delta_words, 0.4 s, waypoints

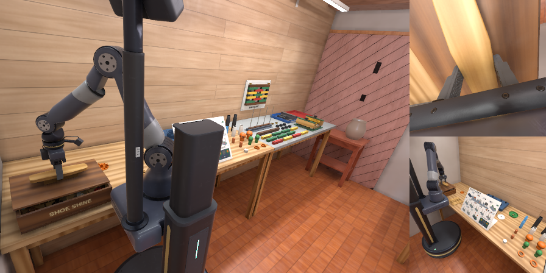R -539 544 728, -3 100 1, 67 3 -74, 52. Base. Camera 688, 5 39 92, 99 -12 0

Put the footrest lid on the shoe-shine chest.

R right 11 down 10 near 9 tipaway 0 close 10 B500500500
